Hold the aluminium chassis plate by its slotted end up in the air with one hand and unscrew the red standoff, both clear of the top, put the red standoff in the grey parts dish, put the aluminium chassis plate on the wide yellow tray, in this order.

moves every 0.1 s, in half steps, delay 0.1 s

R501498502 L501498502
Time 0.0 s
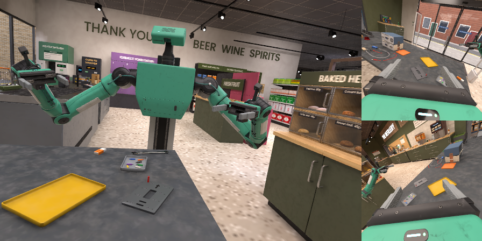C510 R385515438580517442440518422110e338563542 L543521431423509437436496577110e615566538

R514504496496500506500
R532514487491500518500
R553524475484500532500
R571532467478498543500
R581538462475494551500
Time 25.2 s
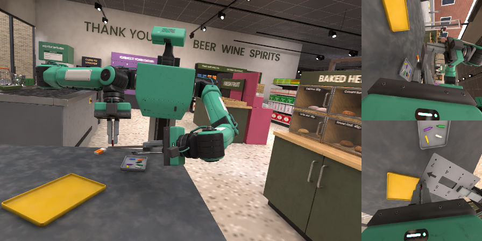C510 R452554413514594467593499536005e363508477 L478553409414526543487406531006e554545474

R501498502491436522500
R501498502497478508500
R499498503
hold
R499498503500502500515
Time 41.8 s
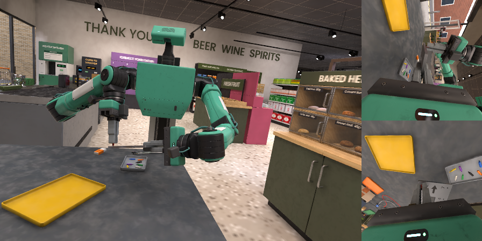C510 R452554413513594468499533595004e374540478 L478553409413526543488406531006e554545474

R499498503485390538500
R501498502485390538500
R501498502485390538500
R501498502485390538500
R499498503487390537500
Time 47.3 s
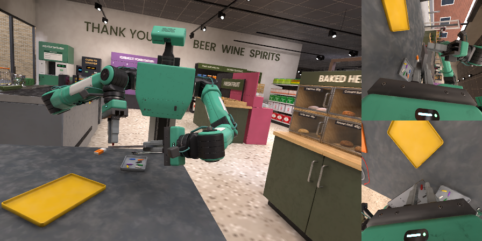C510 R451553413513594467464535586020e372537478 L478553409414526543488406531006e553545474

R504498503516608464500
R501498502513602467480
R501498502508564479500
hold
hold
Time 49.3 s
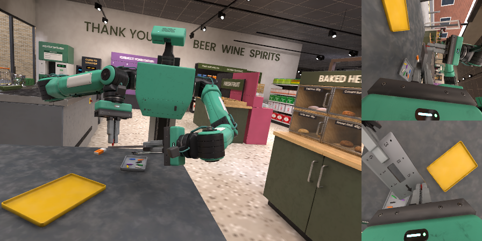C510 R452553413513594468439482423004e366521477 L478553409414526543488406531006e553545474

R499496503485390538500
R499498503485390538500
R499498503487390537500
R501498502487388537500
R501498502485390538500
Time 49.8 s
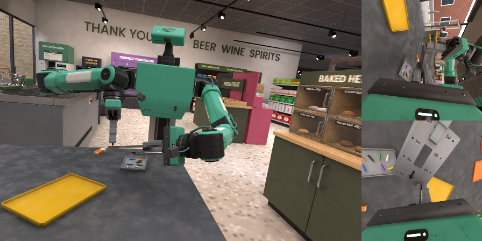C510 R452553413513594468544465417004e364514477 L478553409413526543488406531006e553545474

R501498502485390538500
R499498503485390538500
R499498503485390538500
R499498503486390540500
R501498502486390540500e505474496
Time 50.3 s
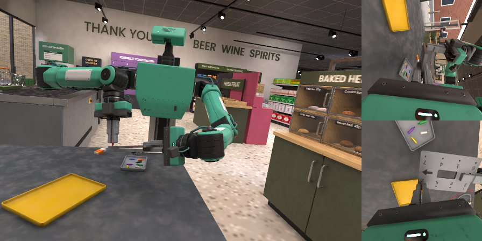C510 R452553413513594467599488505004e363509477 L478553409413526543488406531006e553545474

R501498502485388538500
R499498503486396535500
R499498503492438521500
R499498503497480508500
hold
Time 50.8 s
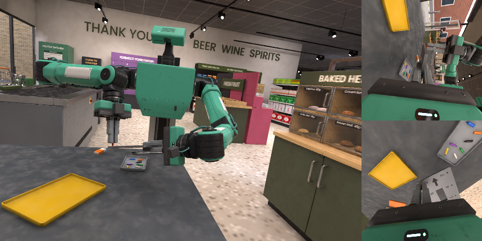C510 R452553413513594468572513568004e363505477 L478553409413526543488406531006e553545474

hold
R501496502502508499516
R501498502504520494500
R501498502507556481500
R501498502512592470500
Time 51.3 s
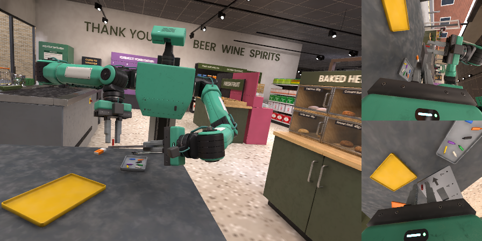C510 R451553413513594468585506552020e363506477 L478553409413526543488406531006e553545474

R502498504514606465500
R502498504513608463500
R501498502513608463500
R501498502513610463500
R502498504513610463500
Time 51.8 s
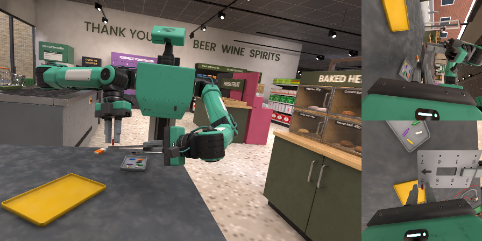C510 R451553413513594468584472453020e364511477 L478553409414526543488406531006e553545474

R502498504513608463500
R503498501515608462500
R501498502515610462500
R501498502514610465500e506518499
R502498504514608465500
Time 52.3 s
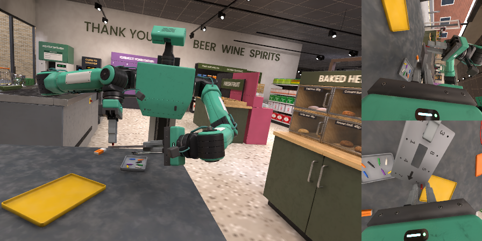C510 R451553413513594468490469405020e365517477 L478553409414526543488406531006e553545474

R502496504513610463500
R501498502513610463500
R501498502513610463500
R501498502513608463500
R501498502514608465500
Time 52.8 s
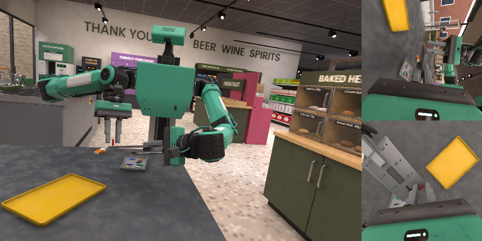C510 R451553413513594468407500463020e366524477 L478553409414526543488406531006e553545474

R504498503514608465500
R504498503513610463500
R501498502513610463500
R499498503513608463500
R501498502514608465500e515526499
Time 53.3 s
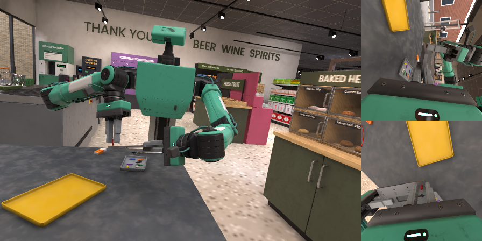C510 R451553413513594467428532561020e370533478 L478553409414526543488406531006e553545474

R501498502516610464500
R501498502515610462500
R503498501513610463500
R502498504513600467480
R502498504508562479500
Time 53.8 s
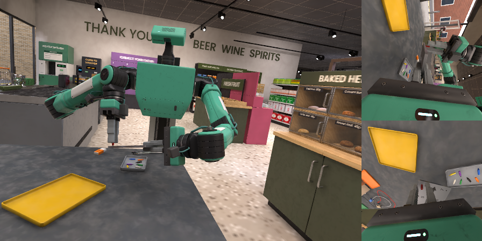C510 R452553413513594468532527591006e375541478 L478553409414526543488406531006e553545474

R501498502501522493500
hold
R501498502499492503500
R501498502494452516500
R501498502488410532500
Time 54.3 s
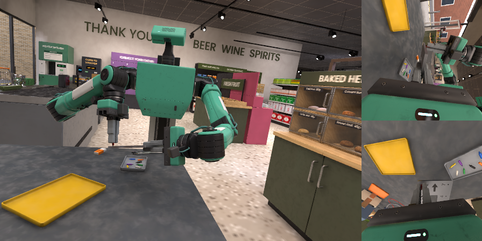C510 R452553413513594468520529593005e374541478 L478553409413526543488406531006e553545474

R499498503487394537500
R499498503485390538500
R499498503485390538500
R501498502485390538500
R501498502487390537500
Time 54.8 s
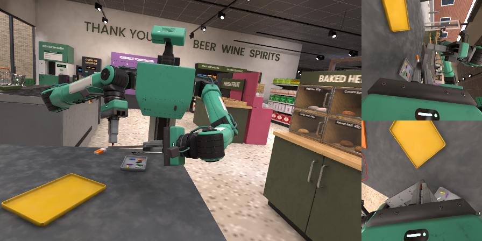C510 R452553413513594468422530555005e369531477 L478553409413526543487406531006e553545474

R501498502487390537500
R501498502485388538500
R499498503484390536500
R499498503484390536500
R499498503485390538500
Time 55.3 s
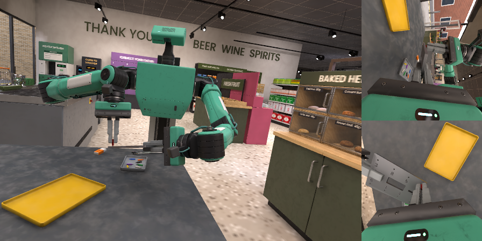C510 R451553413513594467411497455005e366523477 L478553409413526543487406531006e553545474

R502496504486390540500
R501496502485388538500
R501498502487388537500
R499498503487390537500
R499498503485390538500
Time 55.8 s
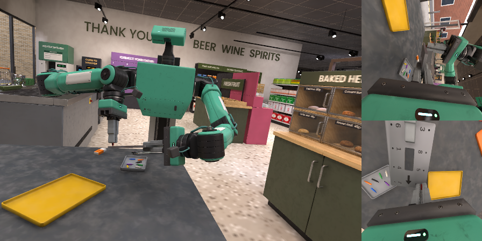C510 R452553413513594468500468405005e365516477 L478553409413526543488406531006e553545474

R499498503485390538500
R501498502485390538500
R501498502485388538500
R501498502485388538500
R499498503486390540500
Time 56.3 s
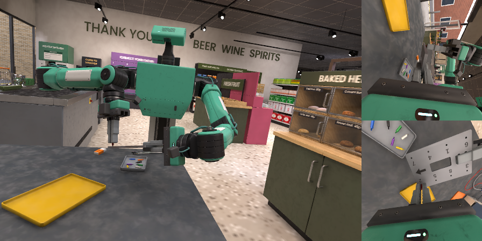C510 R452553413514594467590475464005e363510477 L478553409413526543488406531006e553545474

R499498503486390540500
R499498503485390538500
R501498502485390538500
R499498503486398535500
R501496502491436522500
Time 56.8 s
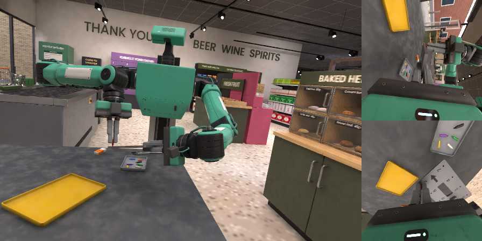C510 R452553413513594467578510561005e363506477 L478553409413526543488406531006e553545474

R499498503498478510500
hold
hold
R501498502501508497515
R499498503503522492500
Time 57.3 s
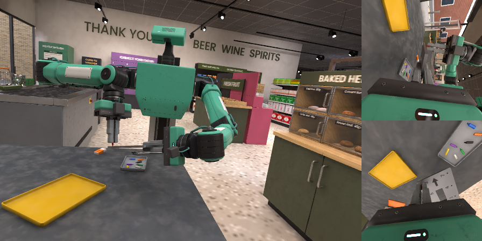C510 R452553413513594468573513567005e363505477 L478553409413526543488406531006e553545474

R499498503507558481500
R499498503512592470500e504510498
R501500502514606465500
R501498502514610465500
R502498504513610463500
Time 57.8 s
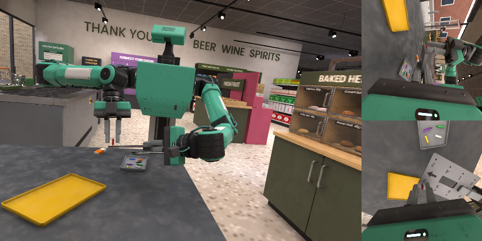C510 R451553413513594468597481483020e364508477 L478553409414526543488406531006e553544475

R502498504513610463500
R501498502513610463500
R503498501513608463500
R504498503515608462500
R502498504515610462500
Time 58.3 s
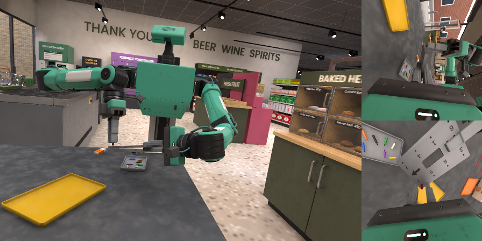C510 R452553413513594468533465412020e364515477 L478553409414526543488406531006e553544474

R501498502513610463500e507516497
R501498502514608465500
R501496502514608465500
R501496502513610463500
R502498504513610463500
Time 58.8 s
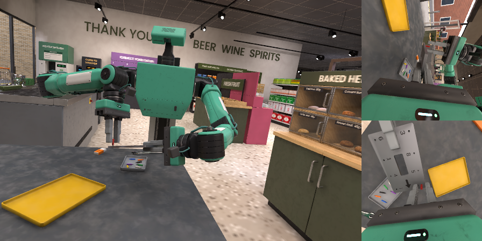C510 R452553413513594468431485429020e365520477 L478553409414526543488406531006e553545474

R502498504513608463500
R501500502513610463500
R501498502514610465500
R501498502514608465500
R501498502513608463500
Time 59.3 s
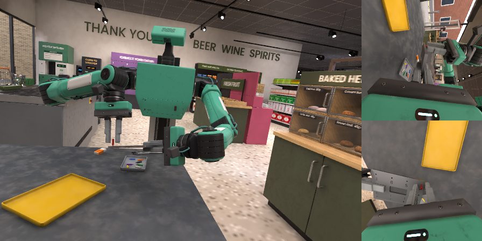C510 R451553413513594468409524535020e368528477 L478553409414526543488406531006e553545474

R501498502513610463500
R502498504513610463500
R502498504515608462500
R501498502515608462500
R501498502514610465500
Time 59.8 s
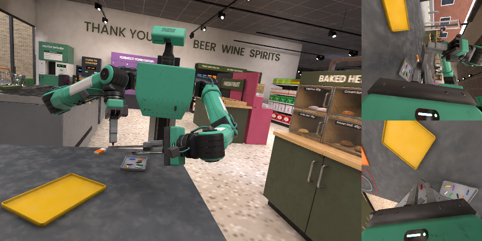C510 R451553413514594468485534593020e372537478 L478553409414526543488406531006e553545474

R502498504513602467480
R501498502508562479500
R501498502503522492500
R501498502
R501498502499492503500
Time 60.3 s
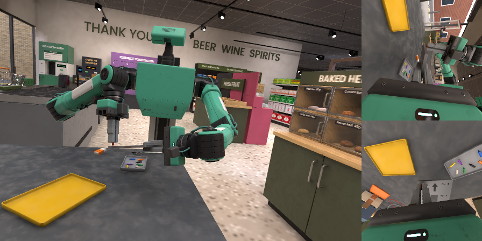C510 R451553413513594468537526589005e375542478 L478553409413526543488406531006e553545474

R501498502492452517500
R501498502488410530500
R501498502487392537500
R501498502485390538500
R502498504485390538500
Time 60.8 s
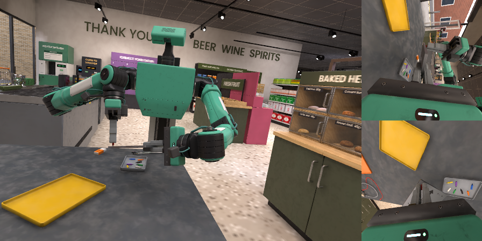C510 R451553413513594468457534583005e371534477 L478553409413526543487406531006e554545474

R502498504485390538500
R501498502485390538500
R501498502487390537500
R501498502487390537500
R499498503486390535500
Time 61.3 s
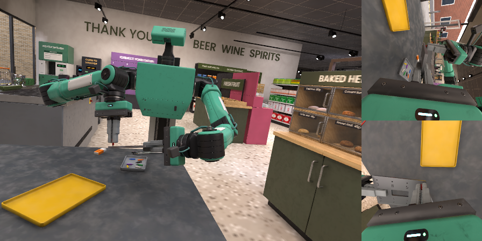C510 R452553413512594468401512496005e367526477 L478553409414526543487406531006e553545474

R499498503484388536500
R499498503485390538500
R501498502485390538500
R501498502485390538500
R499498503485390538500
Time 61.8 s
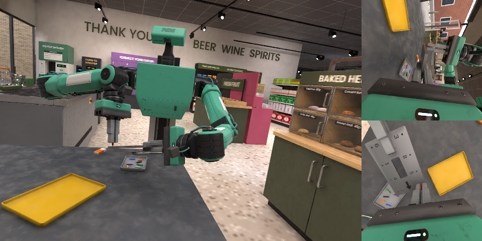C510 R452553413513594467457476413005e365519477 L478553409414526543487406531006e553545474

R499498503485390538500
R499498503486390540500
R499498503486390540500
R501498502487390537500
R499498503487390537500
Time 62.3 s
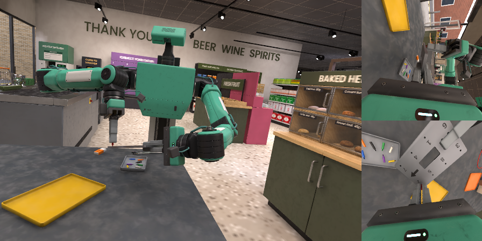C510 R452553413513594468562467429005e364512477 L478553409413526543487406531006e554545474

R499498503485390538500
R499498503485388538500
R501498502486390540500e505474496
R501498502486390540500
R501498502485390538500
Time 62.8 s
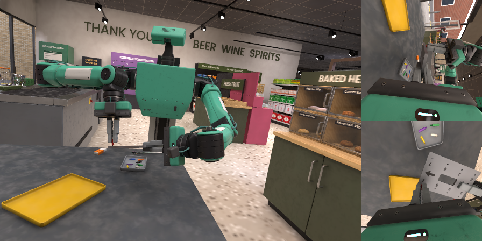C510 R452553413513594468596496526005e363506476 L478553409413526543487406531006e554546474

R499498503486398535500
R499498503491436522500
R501498502497478508500
hold
R501498502
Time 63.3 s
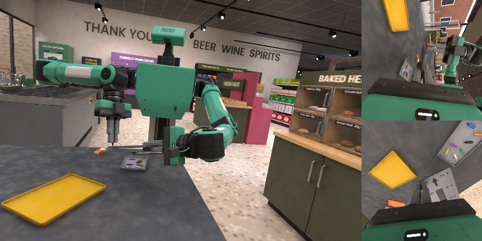C510 R452553413513594468572514568005e363504477 L478553409413526543487406531006e554545474

hold
hold
R499498503501506497515
R501498502502520495500
R501498502507556481500
R501498502512592468500
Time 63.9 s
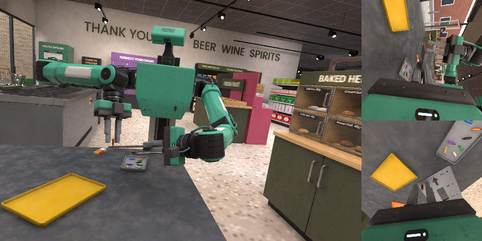C510 R451553413513594468590503544020e363505477 L478553409413525543488406531006e553545474

R501498502514606465500
R502498504514608465500
R502498504513610463500
R503498501513610463500
R501498502513608463500
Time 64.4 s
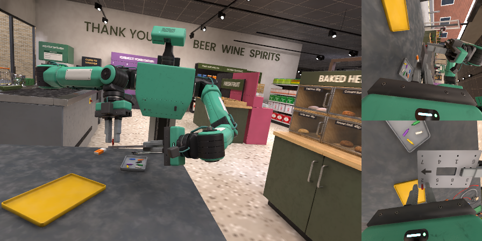C510 R451553413512594468584473453020e364511476 L478553409414526543488406531006e553545474

R501496502513608463500
R502498504513610463500e504518500
R502498504513610463500
R502498504513608463500
R501500502515608462500
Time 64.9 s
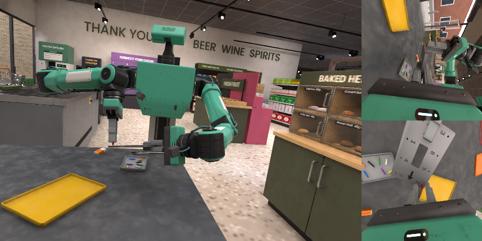C510 R451553413513594468479471407020e364516477 L478553409414526543488406531006e553545475

R503498501513610463500
R501498502513610463500
R501496502513610463500
R501498502514608465500e508522498
R502498504514608465500
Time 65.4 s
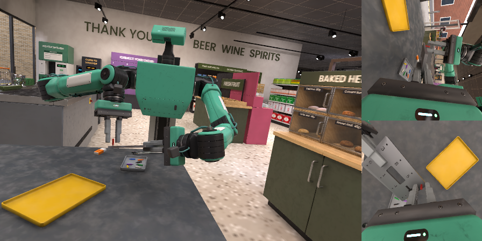C510 R451553413513594468407500463020e366523477 L478553409414526543488406531006e553545474

R502498504513610463500
R501498502513610463500
R501498502513608463500
R501498502515608462500
R501498502515610462500
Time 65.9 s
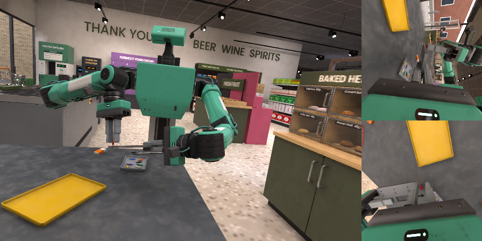C510 R451553413513594468427532561020e369531477 L478553409414526543488406531006e553545474

R501498502514610465500
R504498503514610465500
R504498503513608463500
R501498502512600465480
R499498503508564479500
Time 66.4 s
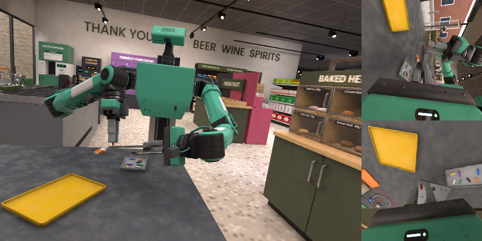C510 R451553413513594467526528592019e374541478 L478553409414526543488406531006e553545474

R501498502504522494500
hold
R501498502499492503500
R501498502494452516500
R501498502488410530500
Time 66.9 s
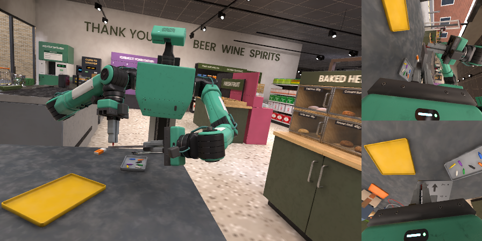C510 R451553413513594468520529594004e374540478 L478553409414526543488406531006e553545474

R501496502484394536500
R500498504485392538500
R500498504487390537500
R501498502487390537500
R501498502485388538500
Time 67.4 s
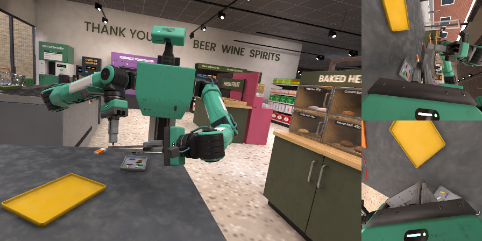C510 R451553413513594468422530556004e369530477 L478553409414526543488406531006e553545474

R501498502485388538500
R501498502485390538500
R499498503487390537500
R499498503487390537500
R499498503485390538500
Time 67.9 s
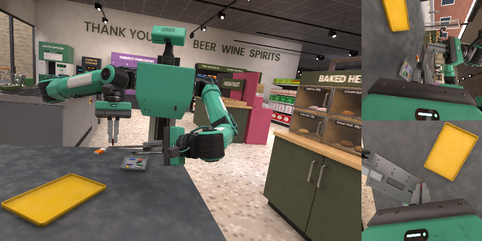C510 R452553413513594468411497455004e366522477 L478553409414526543488406531006e553545474

R499498503485390538500
R499496503487390537500
R499496503487388537500
R499498503485388538500
R499498503485390538500
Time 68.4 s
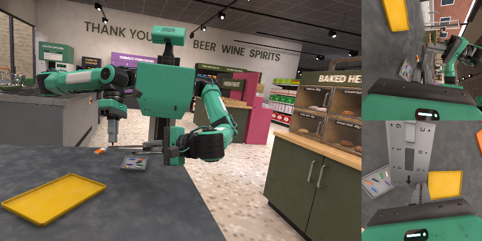C510 R452553413513594468501467406004e364516477 L478553409413526543488406531006e553545474

R499498503485390538500
R501498502485390538500
R501498502485390538500
R499498503486390540500
R499496503486390540500
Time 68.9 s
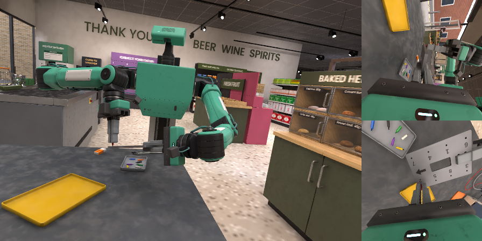C510 R452553413513594467590475464004e364510477 L478553409413526543488406531006e553545474

R499498503485390538500e503474496
R501498502485390538500 Le494494496
R501496502486390540500
R499496503486398535500
R499500503492436521500
